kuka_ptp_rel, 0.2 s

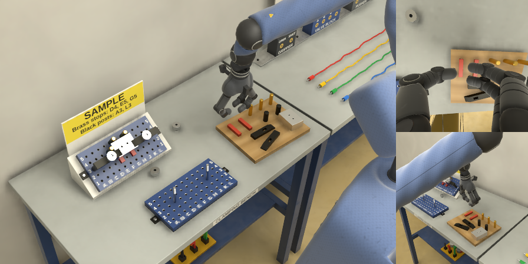R joints 127 30 -126 116 -63 14 -98, 722 -151 962, 13 -3 -99, -2 -100 3, 20, tips 0 -22 159, 15 20 160, -15 20 160. Torso joints 597. Base. Camera -259 766 2155, 57 -44 -70, -61 -79 1

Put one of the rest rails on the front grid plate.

PTP_REL {A1 -4.20, A2 -2.01, A3 0.69, A4 -3.45, A5 -3.09, A6 1.79, A7 -2.06}
GRIP(20.3)
SET_torso({t1 0.9})
